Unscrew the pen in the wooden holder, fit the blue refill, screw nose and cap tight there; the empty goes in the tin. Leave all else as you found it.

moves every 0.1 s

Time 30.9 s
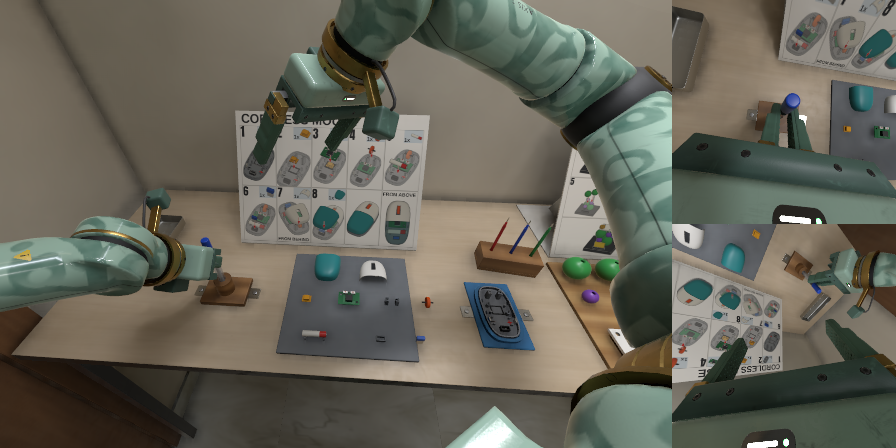C543 R490554337453585523427478435110e581536327 L446607331506578562600500491011e396538248 E470543

L501500499500469499500
L501500500500470499500
L501500500500470499500
L501500500500470500500
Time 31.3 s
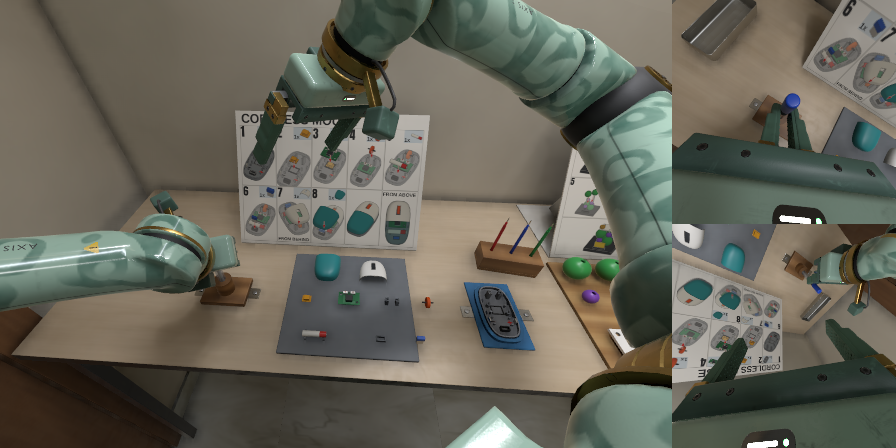C543 R490554337453585523427478435110e581536327 L446607331479578559594500534011e406537256 E470543

L501500500500469500500
L501501500500470500500
L501501499500471499500e533495516
L501501499500476499500
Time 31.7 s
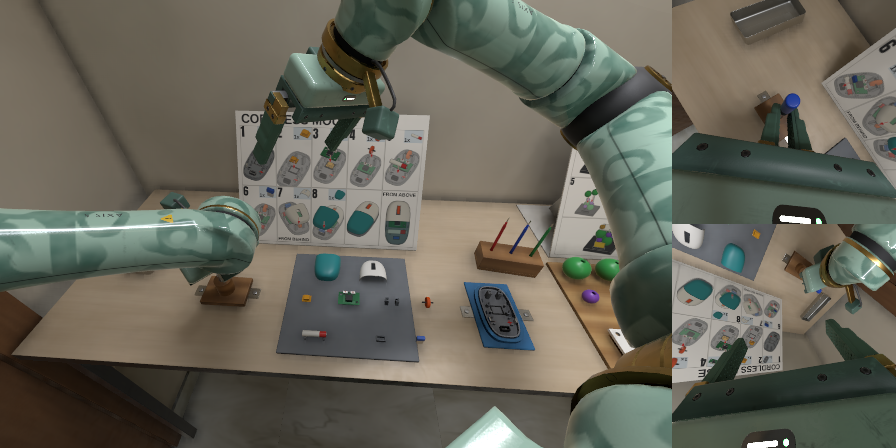C543 R490554337453585523427478435110e581536327 L446607331458578546574500568011e420535264 E470543

L501501499500483500520
L501501499500491500500
L501500500500497499500
hold
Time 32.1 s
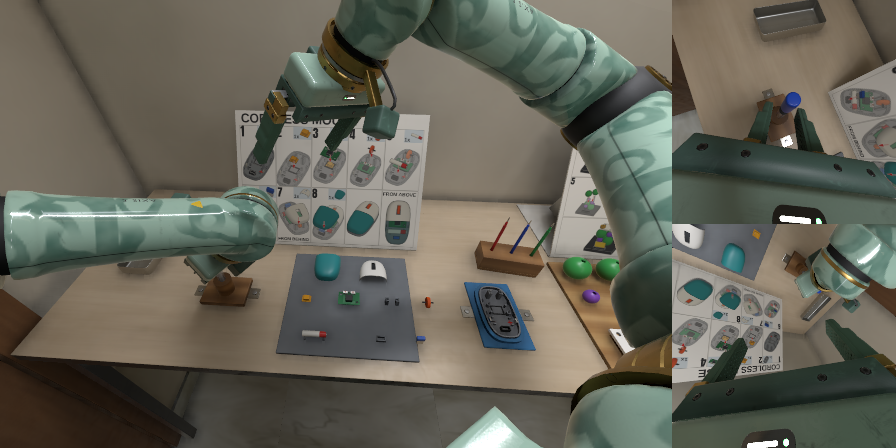C544 R490553337453585523427478435110e581536327 L447607331449578537558500582031e425535266 E470543

hold
L500500499
hold
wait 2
R497502499497507500483 L503494497
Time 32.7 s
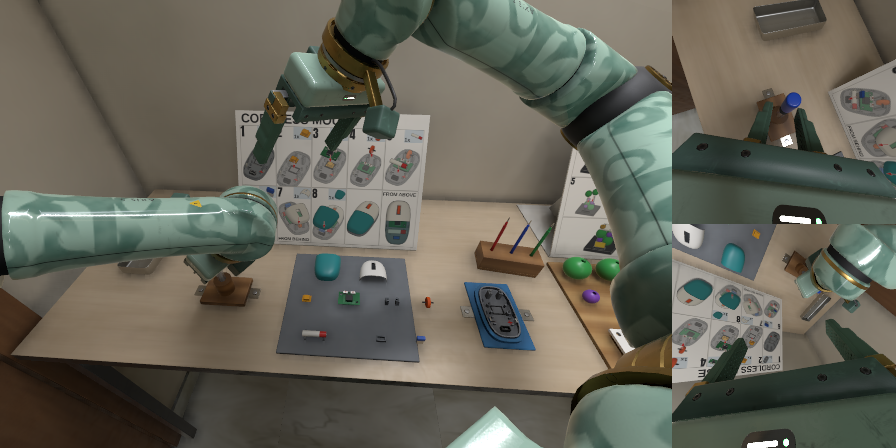C544 R490554337453585523427478436105e581536327 L447607330449578537558499582031e425535266 E470543

R492506499493515501466 L507488494
R484511498488527501500 L510481489500503500500
R479516497483537502483 L511478484500507500497
R475518496480543502500 L503482481500514500500
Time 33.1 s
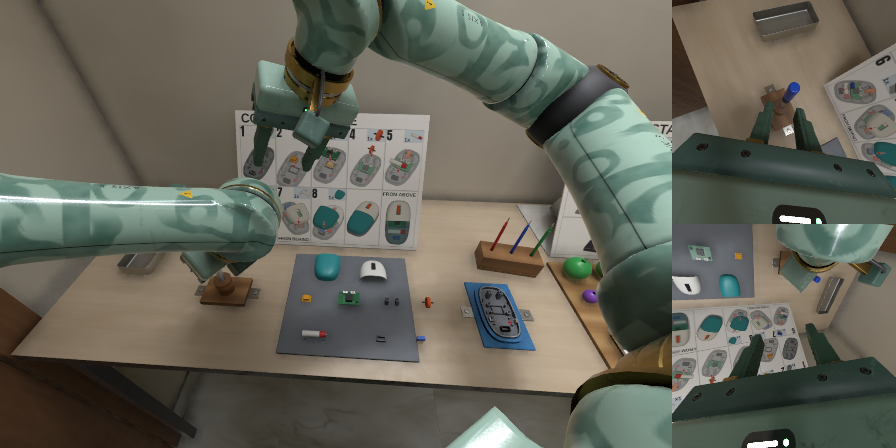C544 R483559336463590524408467480059e572537330 L451599325452578541564499577028e424529265 E470543

R474519496479545502485 L495488478499522500500
R473519496480546502500 L489494476499528500500
R473520495480547503500 L486497474499531500500
R474519495482547503500 L485499473499532500500
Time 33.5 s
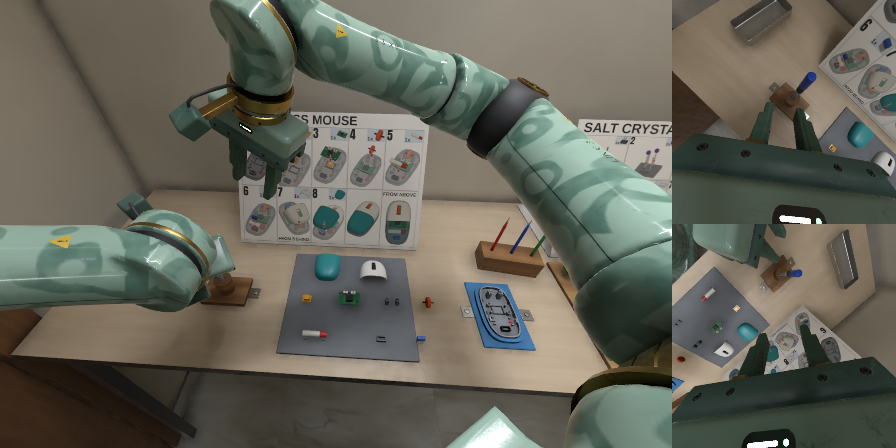C544 R472568334474595516420470552044e554541331 L446597315473579555590500544028e405527254 E470543

R474519495484548501500 L485499473499533500497
R474519496487549500500e462503495 L486499473499533500500
R474519496489550498500e465497493 L486499473500532500500
R474518497491550498500e462495490 L488499476500528500500
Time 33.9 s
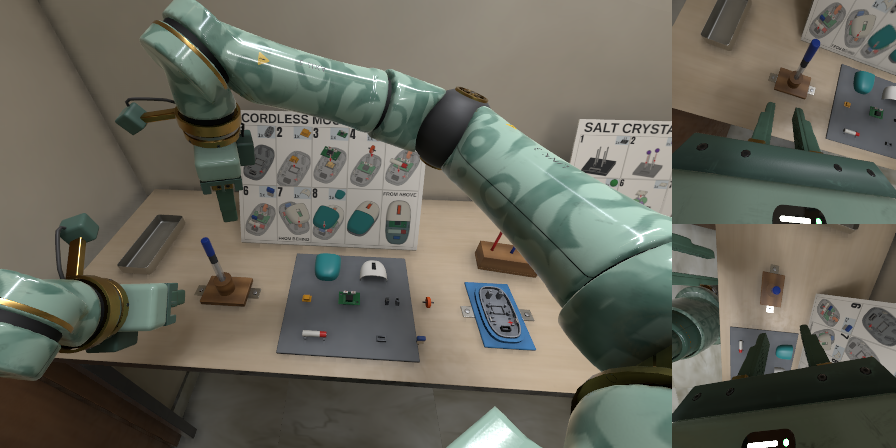C544 R462575333486598512469484594044e538543329 L441597305497579561600501503025e385532232 E470543

R475518496492550497500e462499488 L490499480500523500500
R475519496492550497500 L493499487499515499500
R476520496492547498500 L497500493499507499500
R480523497493538499500 L499500498500503500500
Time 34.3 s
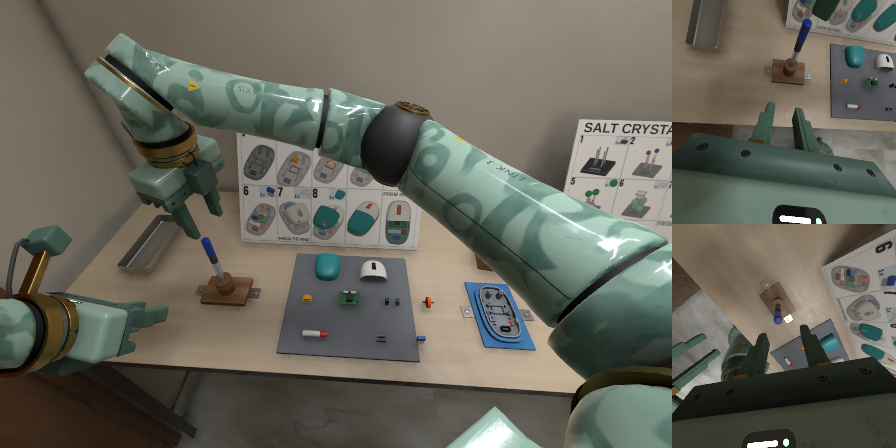C544 R449585331499600503546497589044e522545323 L438596299513579559598500479025e379534220 E470543

R486526497495526499500
R493529498498514500500
R498530499
R500523500
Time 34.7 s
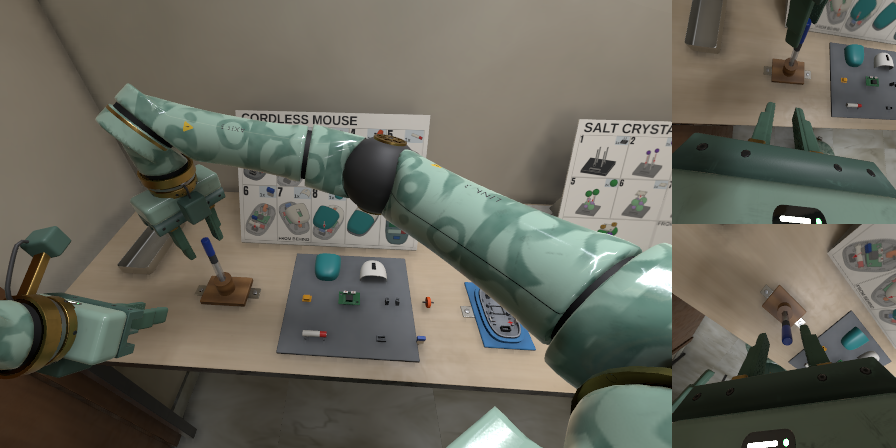C544 R447598331501600500561500579044e516553320 L438597299513579559598500479025e379534220 E470543

R500515500 L501499500
R500507500
hold
hold
hold
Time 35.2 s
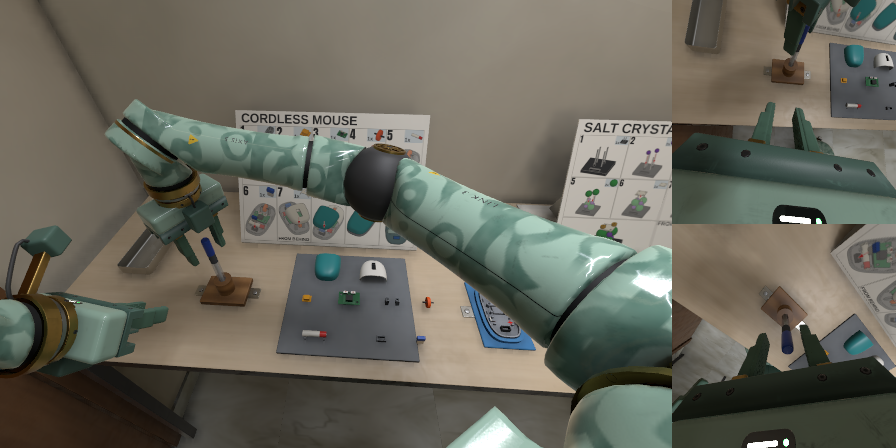C544 R447601331500600500561500579044e517556320 L438596299513579560598500479025e379534220 E470543

hold
hold
R501499499
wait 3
R502499501498501500486
R503499502497501500460
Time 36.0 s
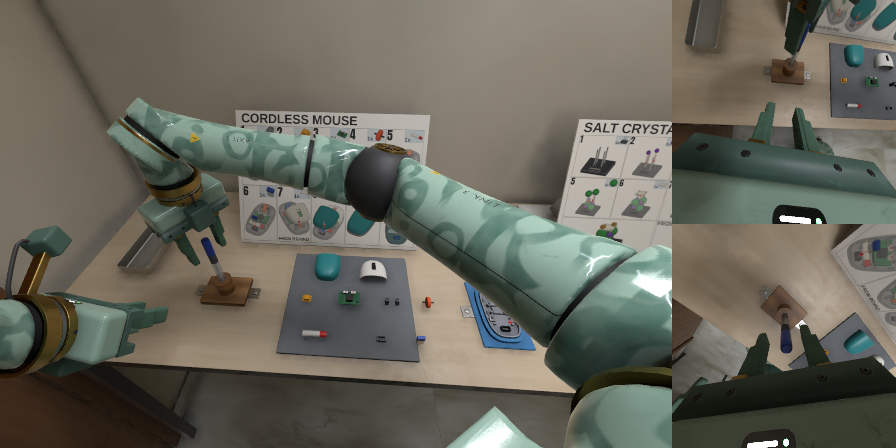C543 R447600331500600499562501579044e517556320 L438596299513579560598500479025e379534220 E470543

R503499501498500500460
R501499500500499500460
R500499499500500500500
R500499499500500500471
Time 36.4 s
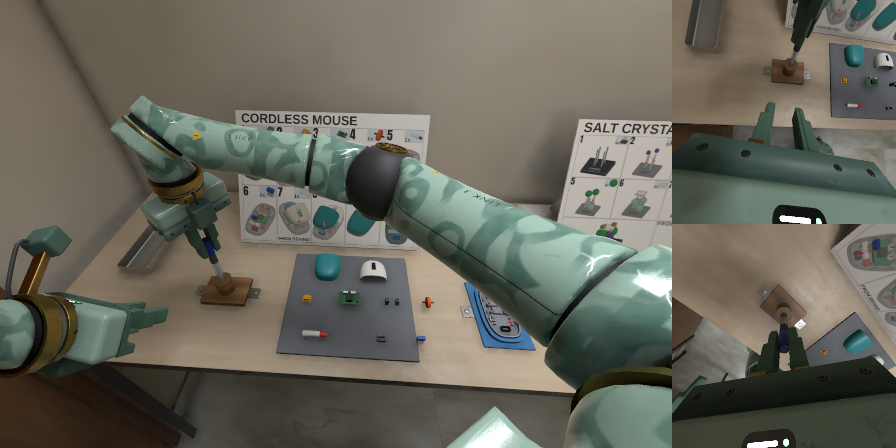C543 R447600331500600498561502579013e517555320 L438596299513579560598500479025e379534220 E470543

hold
R501500500500496500500
R501500500500477500500
R501500500500455500500
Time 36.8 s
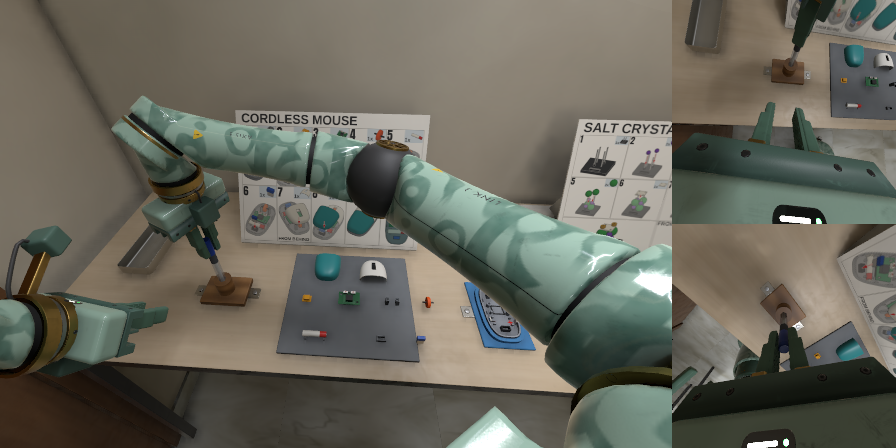C543 R447600331500600498541502591013e518555320 L438596299513579560598500479025e379534220 E470543

R501500500500444500500
R501500500500443500500
R501500499500443500500
R501500500500443500500
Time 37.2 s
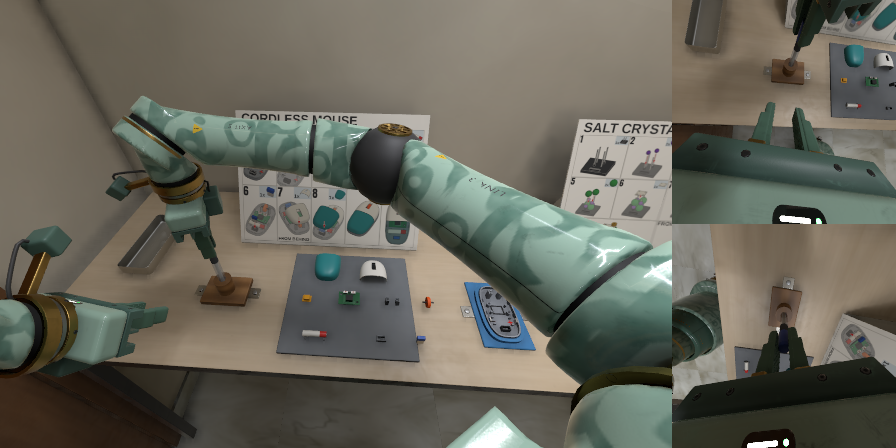C543 R447600331500600498468502595013e519550322 L438597299513579560598500479025e379534220 E470543

R501500500500443500500
R501500500500442500500
R501500500500442500500e499494500
R501500500500443500500
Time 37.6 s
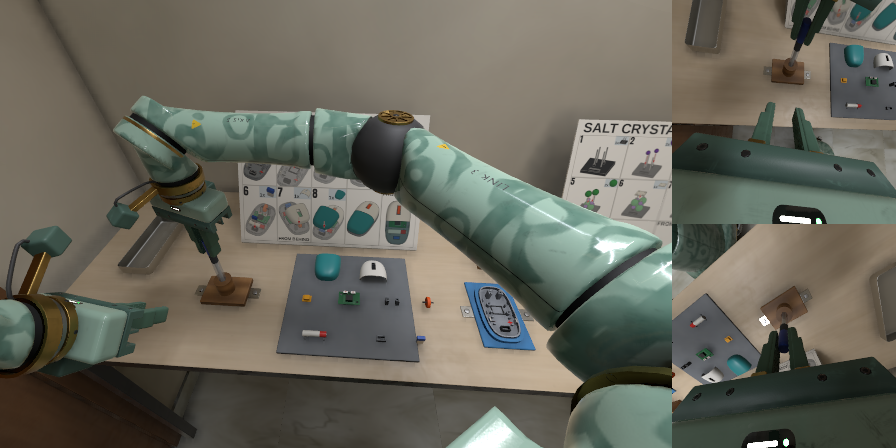C543 R447600331500600497404500528013e519547322 L438597299513579560598500479025e379534220 E470543

R501500500500443500500
R501500500500443500500
R501500500500443500500
R501500500500443500500
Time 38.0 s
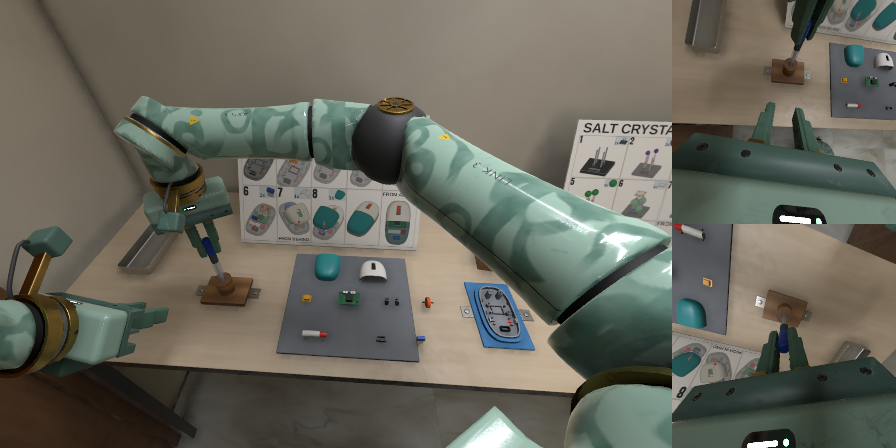C543 R447600331500600498416498446013e519543322 L438597299513579560598500479025e379534220 E470543

R501500500500442500500
R501500500500443500500
R501500500500443500500
R501501500500443500500e499498500
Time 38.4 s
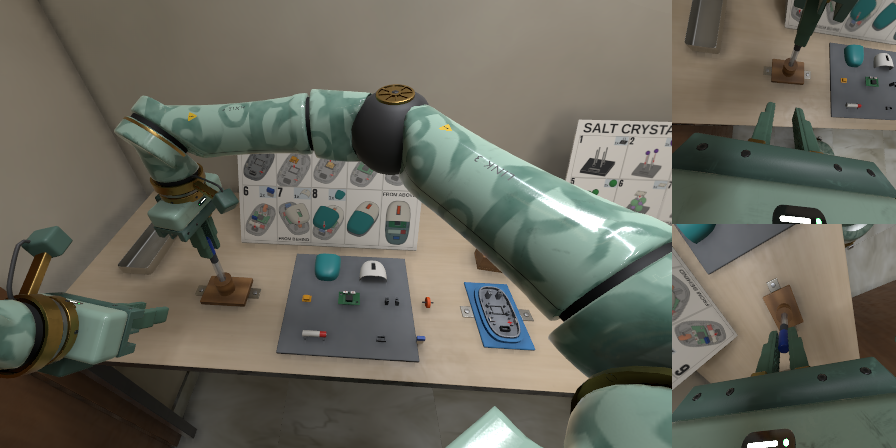C543 R447600331500600498485497401013e519540322 L438597299513579560598500479025e379534220 E470543

R501501500500443500500
R501501500500443500500
R501501500500442500500
R501501500500442500500
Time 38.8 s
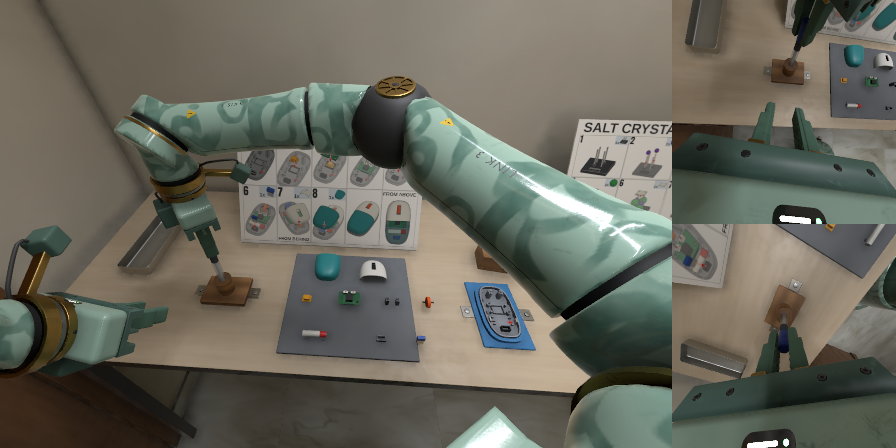C543 R447600331499600497565499424013e519538322 L438596299513579560598500479025e379534220 E470543

R501501500500443500500
R501501500500443499500
R501501499500443499500
R501501499500442500500
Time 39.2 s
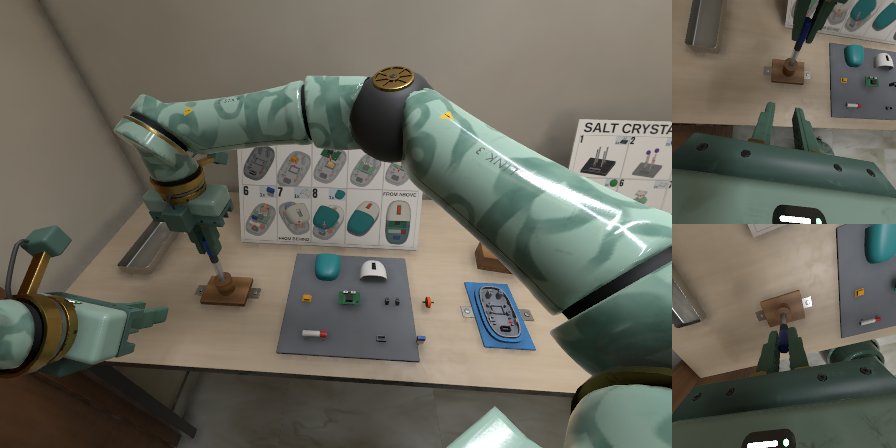C543 R447600331500600498600500498013e518535321 L438596299513579560598500479025e379534220 E470543

R501501500500442500500
R501501500500446500500
R501501500500466499500
hold
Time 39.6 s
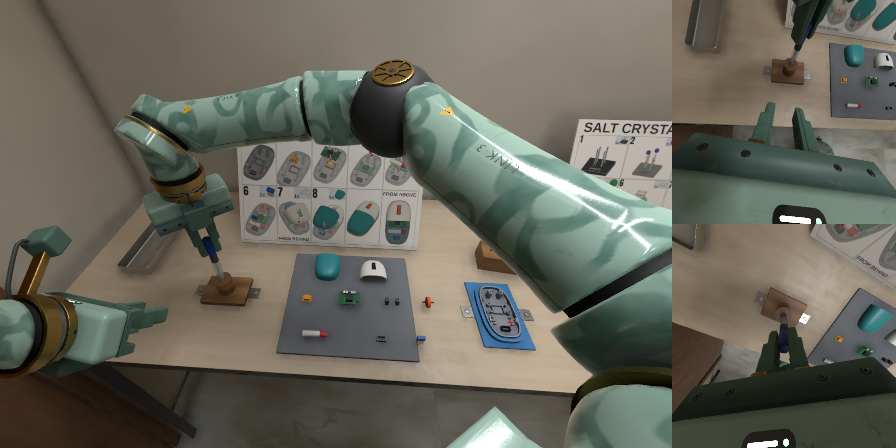C543 R447600331499600497582502557013e518534321 L438596299513579560598500479025e379534220 E470543

hold
hold
R500500500500500500500
hold
hold
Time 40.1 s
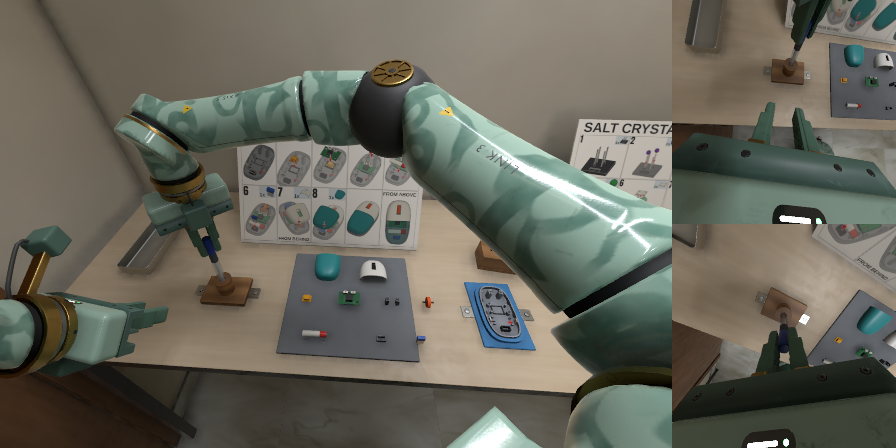C543 R447599331499600497582502557013e518534321 L438596299513579560598500479025e379534220 E470543

hold
R500499500500500500500
hold
hold
hold
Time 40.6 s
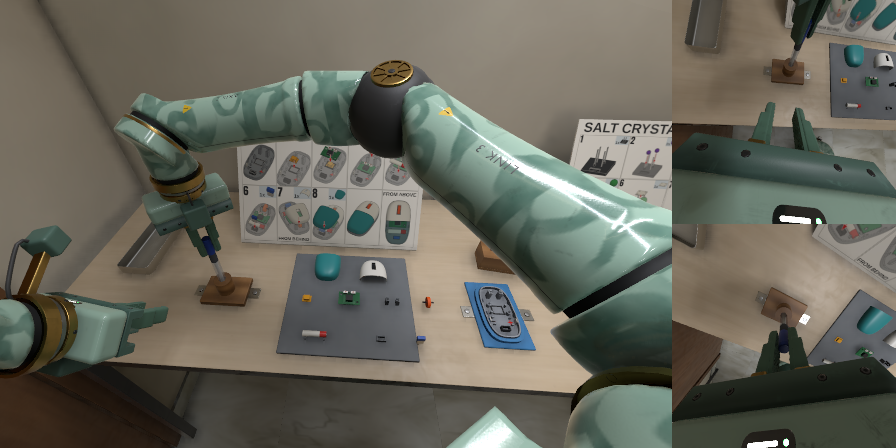C543 R447599331499600497582502557013e518534321 L438596299513579560598500479025e379534220 E470543

R501500500500500500515
hold
hold
R500499499
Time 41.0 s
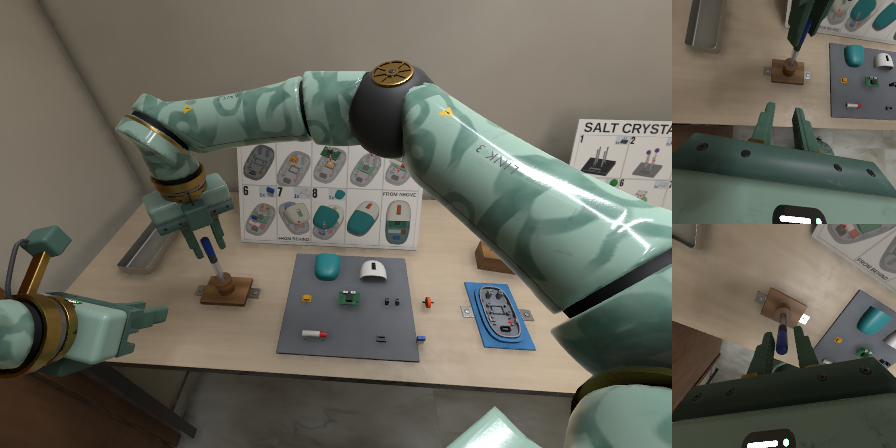C544 R447600332499600497582502557028e518534321 L438596299513579560598500479025e379534220 E470543

R500499499501506499500
R501500499501526499500
R501501499501547499500
R501500499500556500500
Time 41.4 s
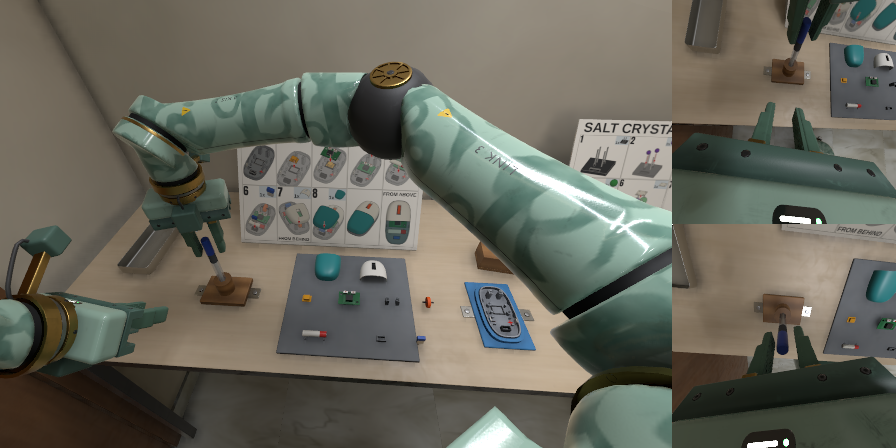C543 R447600331500600498597500524028e518534321 L438596299513579560598500479025e379534220 E470543

R501500499500557500500
R501500499500558500500
R500500499501557500500
R500499500501558500500
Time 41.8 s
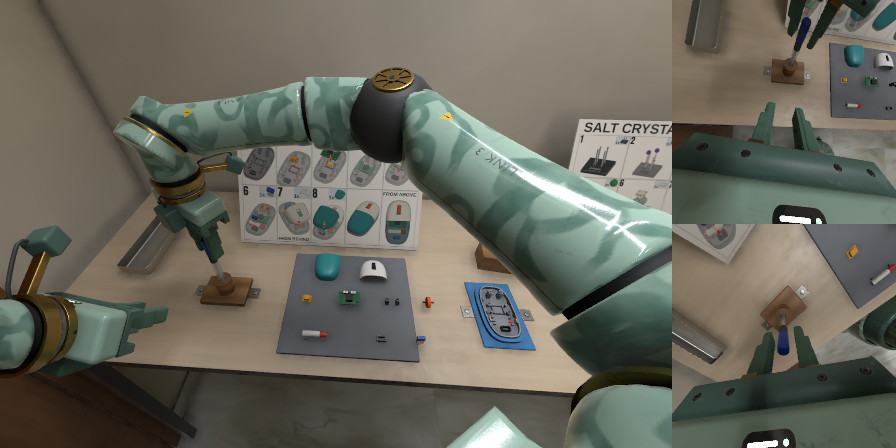C544 R448600331500600498576498435028e518536321 L438596299513579559598500479025e379534220 E470543

R500499500500557500500
R500499500500558500500
R500500499500558500500
R500500499500558500500
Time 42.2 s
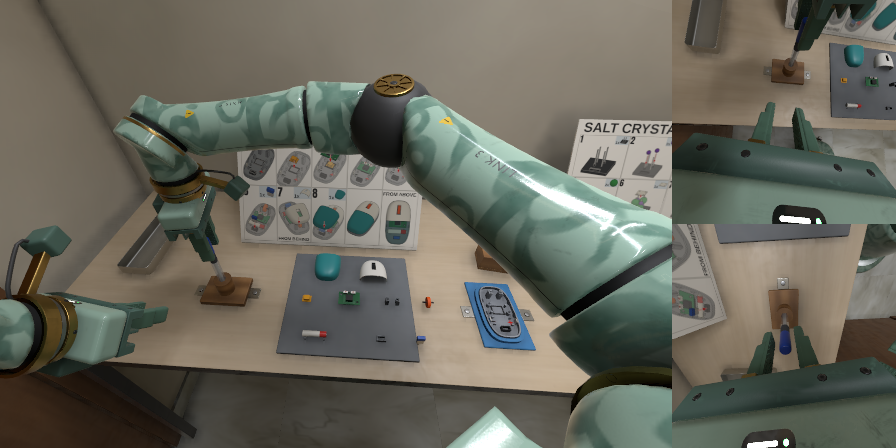C544 R447600331500600498511498401028e518537321 L438596299513579560598500479025e379534220 E470543

R500499499500558499500
R501499500501558499500e500508501
R500499499501557500500
R500500500500557500500
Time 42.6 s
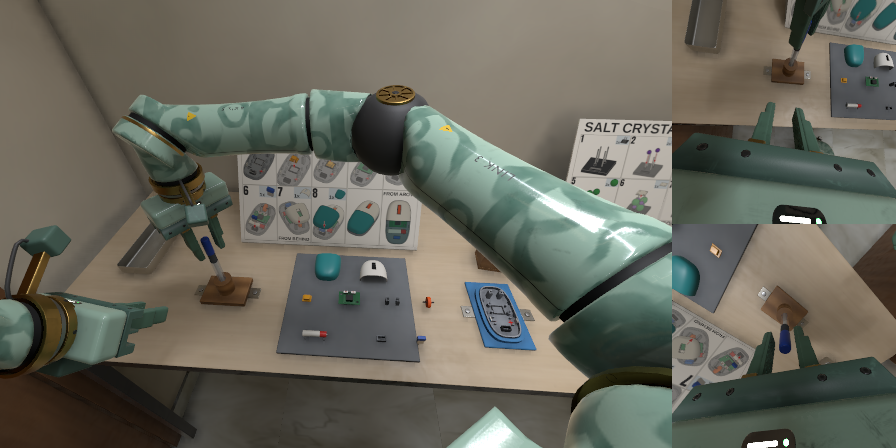C544 R447600331500600498424498435028e519540322 L438596299513579559598500479025e379534220 E470543

R500499500500557500500
R501500499500557499500
R501500499501557499500
R500499499501558500500
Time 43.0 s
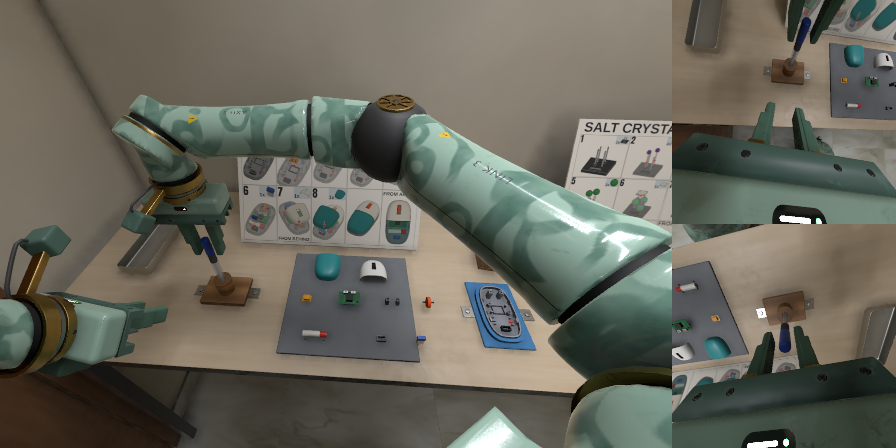C544 R448600331500600498401501514028e519542322 L438596299513579560598500479025e379534220 E470543

R500499499500557500500
R500500500500557500500
R500500500500557500500
R500500499500557500500
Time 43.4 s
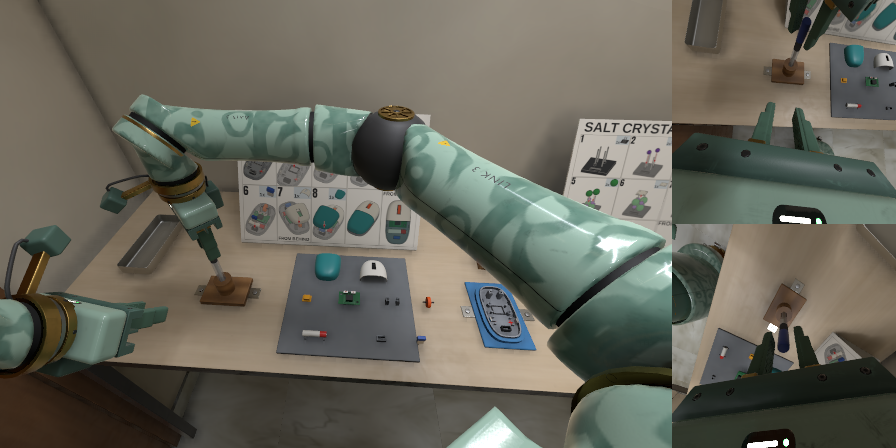C544 R448600331500600498445502584028e519545322 L438596299513579560598500479025e379534220 E470543

R500499499500558499500e499511498
R500499499500557499500
R500500499500557500500
R500499500501558500500
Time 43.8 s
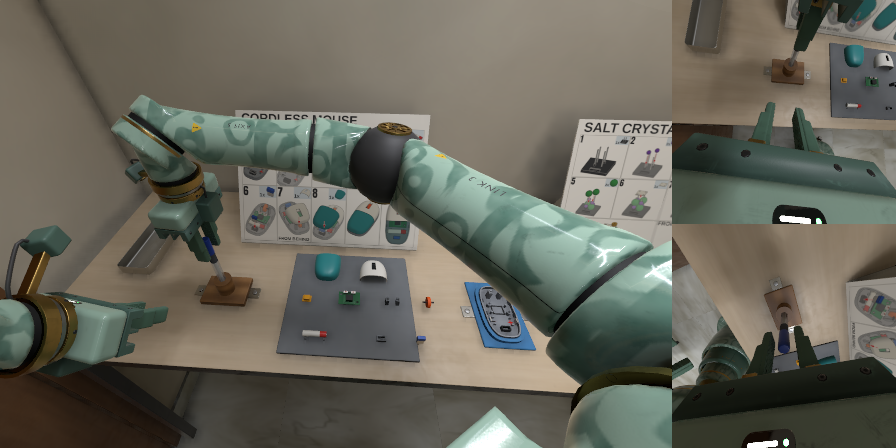C543 R447600331500600498527502596028e518550321 L438596299513579560598500479025e379534220 E470543

R501499500500553500500e499512498
R501499499500532500500
R500500499
hold
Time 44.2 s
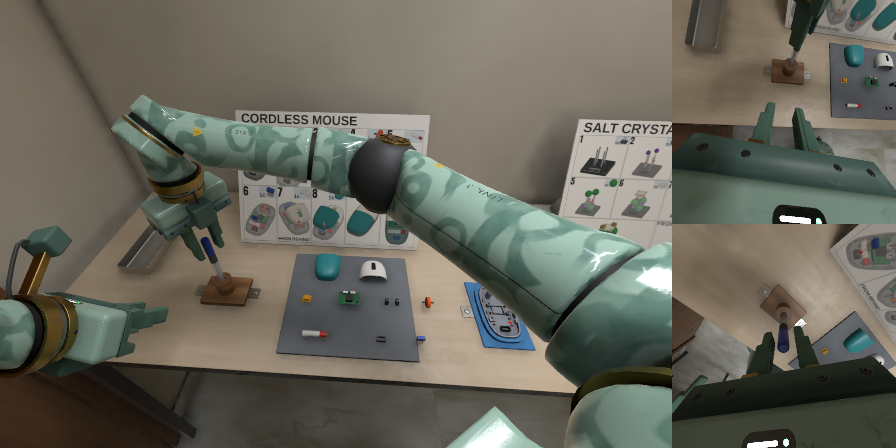C543 R447600331500600498562502579028e518553321 L438597299513579559598500479025e379534220 E470543

R500500500
R501499500500500500472
hold
hold
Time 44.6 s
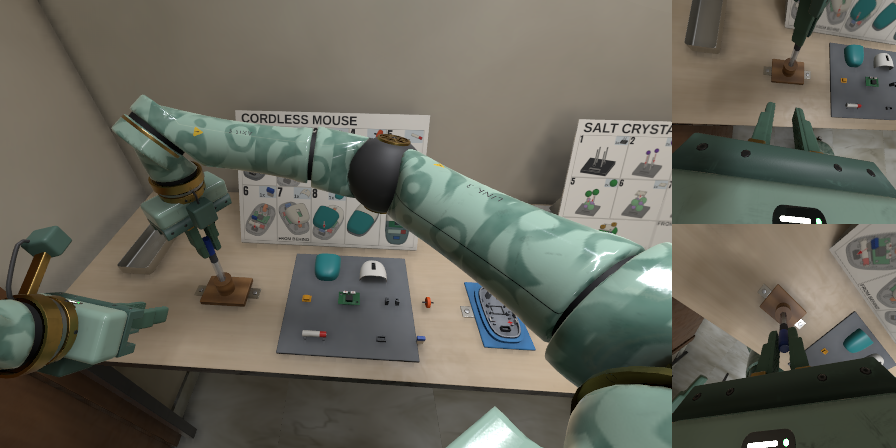C544 R448600331500600498562502579013e518553321 L438597299513579559598500479025e379534220 E470543

hold
R500500499500494500500
R500500499500473500500
R500500500500453500500
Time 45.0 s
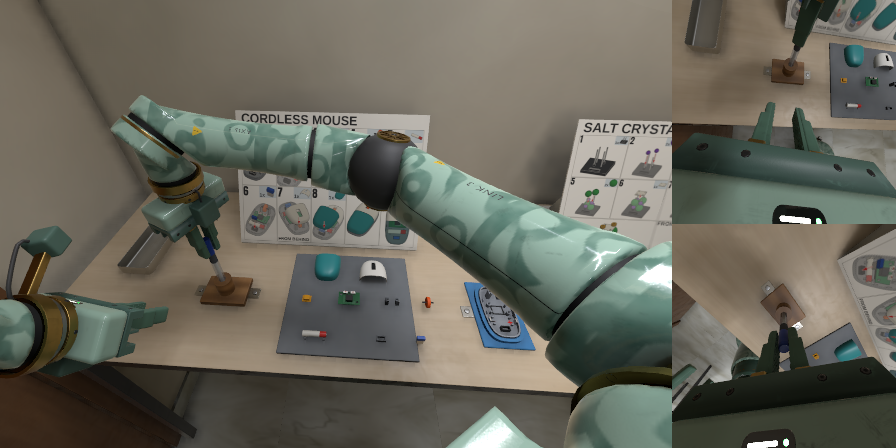C543 R447600331500600498538502592013e518552321 L438597299513579560598500479025e379534220 E470543

R500500500500445500500
R501500500500444500500
R501500500500442500500
R501500500499442500500e501495501
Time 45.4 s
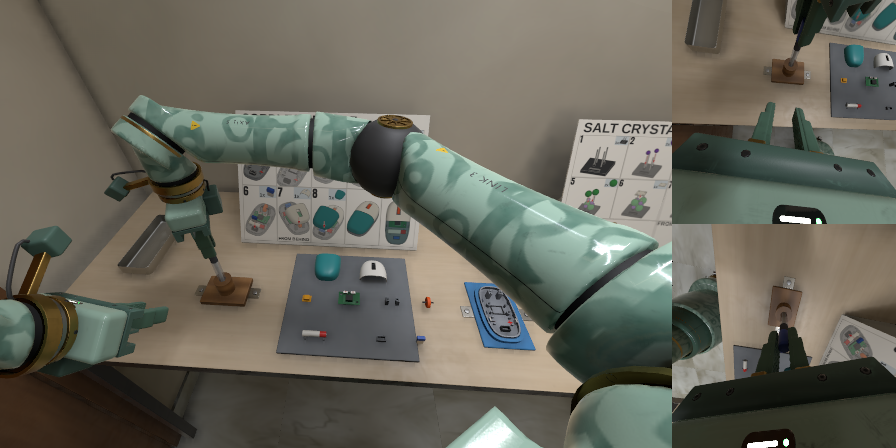C543 R447600331500600498456502590013e518548322 L438597299513579560598500479025e379534220 E470543

R501500500499443500500
R501500500500443500500
R501500500500443500500
R501500499500442500500
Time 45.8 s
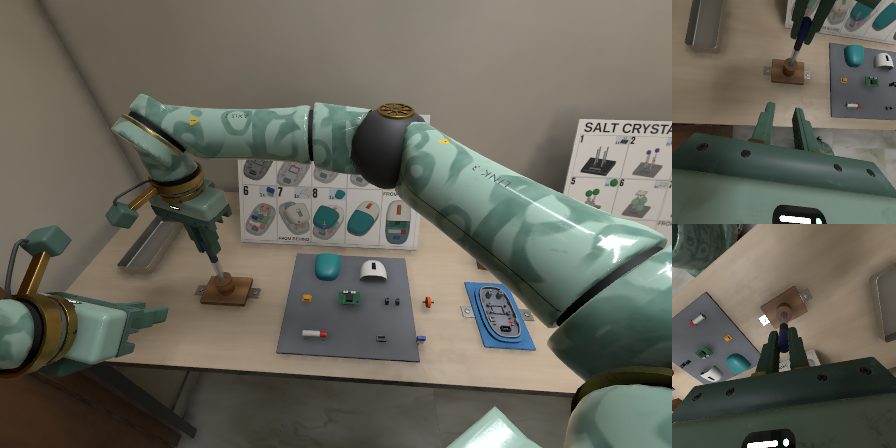C543 R447599331500600498403500526013e519545322 L438596299513579560598500479025e379534220 E470543

R501500499500443500500
R501500500500443500500
R501500500499442500500
R501500500500442500500
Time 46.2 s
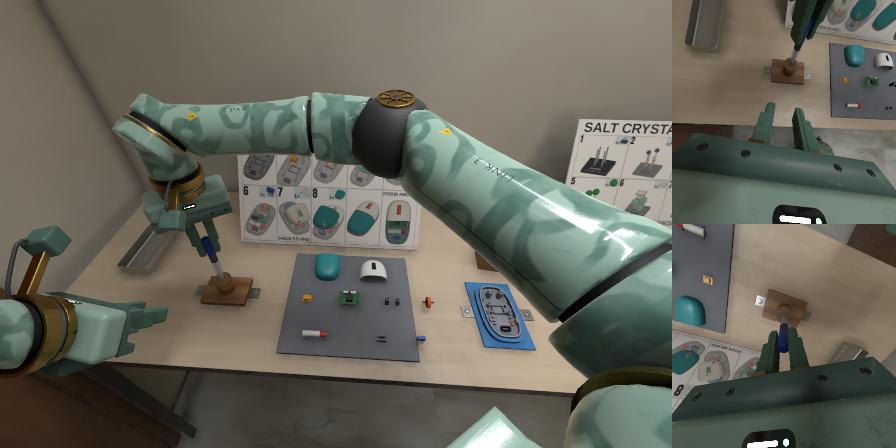C543 R447599331500600497411498454013e519541322 L438596299513579560598500479025e379534220 E470543

R501500500500443500500
R501501500500443500500
R501501500500443500500
R501501500500442500500
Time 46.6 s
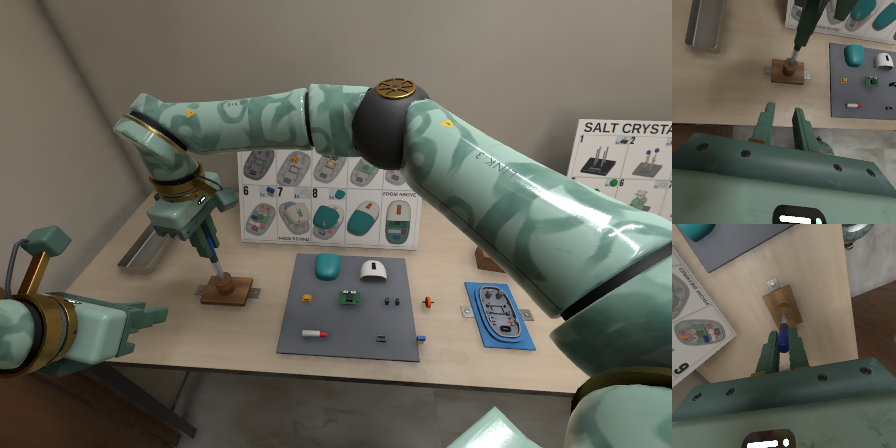C543 R447599331499600497476497403013e519538322 L438596299513579560598500479025e379534220 E470543

R501501500500442499500e499497498
R501501500500443499500
R501501500500443500500
R501501500500443500500
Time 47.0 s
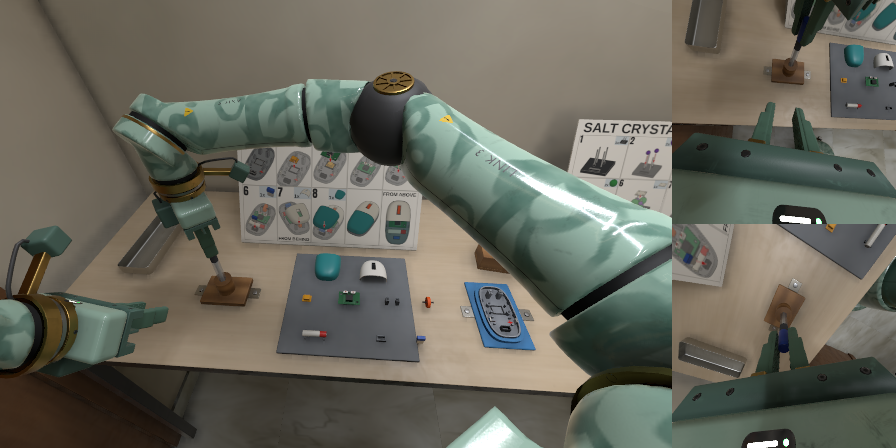C543 R447599331500600497557498418013e518537321 L438597299513579560598500479025e379534220 E470543

R502501500500442500500
R501501500500443500500
R501501500500443500500
R501501500500443500500
